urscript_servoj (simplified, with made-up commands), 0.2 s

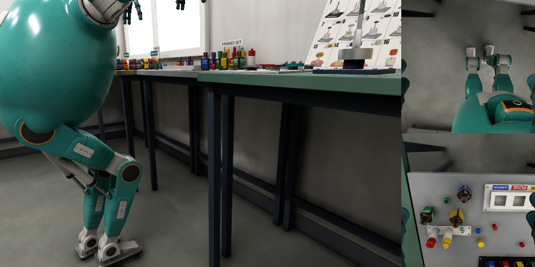R joints 158 78 -93 103 128 -104 -30, 418 -201 1122, 0 0 -100, 0 100 0, 126, tips 0 -75 146, 12 74 147, -12 74 147. L joints 152 76 -77 119 -47 101 -9, 336 147 1102, 1 0 -100, 0 -100 0, 126, tips 0 75 145, 12 -74 147, -12 -74 147. Torso joints 371. Base. Camera -230 -1021 883, 62 74 -28, 76 -64 -2
right: servoj([2.7556, 1.3539, -1.6194, 1.7961, 2.2334, -1.8080, -0.5219])
right: rq_move(0)
right: set_thumb([0.000, -0.075, 0.146])
right: set_index([0.012, 0.074, 0.147])
right: set_middle([-0.012, 0.074, 0.147])
left: servoj([2.6541, 1.3298, -1.3471, 2.0776, -0.8171, 1.7576, -0.1625])
left: rq_move(0)
left: set_thumb([0.000, 0.075, 0.145])
left: set_index([0.012, -0.074, 0.147])
left: set_middle([-0.012, -0.074, 0.147])
set_torso([0.371])
set_base([0.000, 0.000, 0.0000])

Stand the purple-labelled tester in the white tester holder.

right: servoj([2.7529, 1.3477, -1.6206, 1.7894, 2.2322, -1.8077, -0.5245])
left: servoj([2.6498, 1.3314, -1.3488, 2.0741, -0.8200, 1.7584, -0.1685])
set_base([0.034, 0.017, -0.0217])
